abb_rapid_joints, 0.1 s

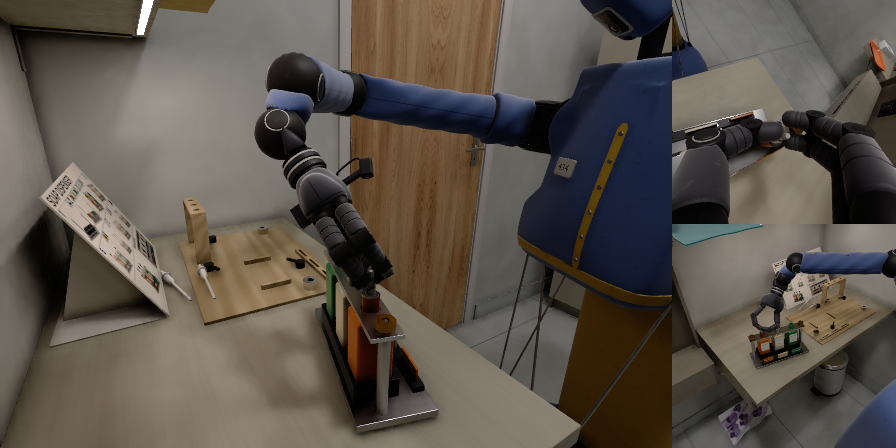R joints 100 14 -93 87 -52 44 105, 695 270 182, -44 59 -68, 37 80 47, 0, tips 0 -12 156, 15 7 159, -15 9 161. Torso joints 557. Base. Camera 826 676 401, -17 -93 -31, -98 18 0
MoveAbsJ [99.7,13.6,-93.2,86.8,-52.2,43.8,105.5], vmax, fine, tool0;
g_MoveTo 0.0;
Set_thumb [0.0,-11.9,156.2];
Set_index [15.2,6.9,159.3];
Set_middle [-15.2,9.0,160.6];
Set_torso [556.5];
Set_base [0.0,0.0,0.0];

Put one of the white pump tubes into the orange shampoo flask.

MoveAbsJ [99.6,13.6,-93.2,86.6,-52.2,44.0,105.3], vmax, fine, tool0;
g_MoveTo 1.1;
Set_thumb [0.0,-15.9,157.7];
Set_index [15.2,12.9,159.8];
Set_middle [-15.2,11.0,159.6];
Set_base [0.0,-0.1,0.0];
